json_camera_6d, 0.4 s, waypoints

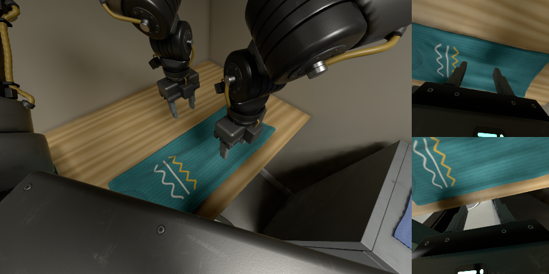R 73 26 384, 0 58 81, 75 -54 38, 60. L -75 -93 482, -1 58 82, 75 -54 39, 59. Base. Head 14 54. Camera 1328, 0 -58 -81
{"right": {"position": [0.073, 0.026, 0.384], "rotation": [-0.661, -0.611, 0.436, 0.751, -0.539, 0.382], "gripper": 0.060}, "left": {"position": [-0.075, -0.093, 0.482], "rotation": [-0.665, -0.611, 0.429, 0.747, -0.539, 0.389], "gripper": 0.059}, "base": [0.000, 0.000, 0.000], "head": [0.251, 0.950]}

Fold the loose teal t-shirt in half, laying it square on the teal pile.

{"right": {"position": [0.055, 0.111, 0.516], "rotation": [-0.668, -0.605, 0.433, 0.744, -0.545, 0.386], "gripper": 0.060}, "left": {"position": [-0.084, -0.008, 0.604], "rotation": [-0.671, -0.607, 0.425, 0.741, -0.544, 0.393], "gripper": 0.059}, "base": [0.000, 0.000, -0.001], "head": [0.250, 0.950]}
